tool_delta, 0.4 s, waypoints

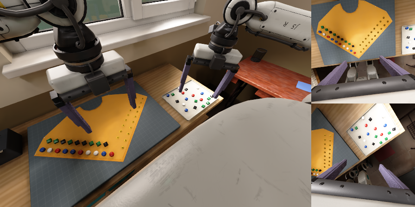R 169 321 340, -10 99 -5, 98 9 -16, 128. L -127 281 198, 0 100 0, 80 0 60, 128. Base. Camera 1321, 0 76 65, 100 0 0

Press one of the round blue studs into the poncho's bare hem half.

R534494549497503557500 B500500500
